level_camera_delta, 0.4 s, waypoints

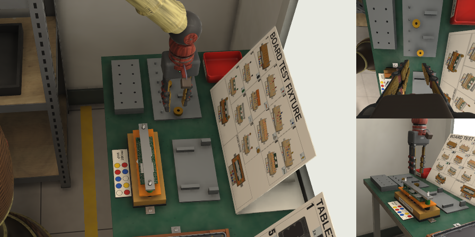R 79 1281 1018, -2 100 -1, 98 2 20, 38. Camera 1386, 5 80 60, 100 -7 0

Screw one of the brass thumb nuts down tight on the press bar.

R513530532501498500500
